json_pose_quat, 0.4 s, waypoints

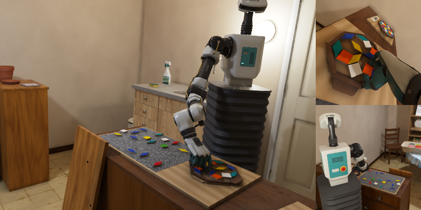R 534 -354 22, 0 0 -100, 82 57 0, 21, tips 17 22 107, 17 71 108, 6 45 63, -10 43 56, -22 41 51. Base. Camera 1486 -641 496, -97 10 -21, 8 99 7
{"arm": {"position": [0.534, -0.354, 0.022], "rotation": [0.002, -0.462, -0.887, 0.000], "gripper": 0.021, "thumb": [0.017, 0.022, 0.107], "index": [0.017, 0.071, 0.108], "middle": [0.006, 0.045, 0.063], "ring": [-0.010, 0.043, 0.056], "little": [-0.022, 0.041, 0.051]}, "base": [0.000, 0.000, 0.000]}

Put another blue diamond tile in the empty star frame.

{"arm": {"position": [0.524, -0.371, 0.046], "gripper": 0.023, "thumb": [0.017, 0.021, 0.107], "index": [0.016, 0.072, 0.108], "middle": [0.006, 0.044, 0.069], "ring": [-0.010, 0.041, 0.061], "little": [-0.021, 0.040, 0.056]}, "base": [0.000, 0.000, -0.001]}
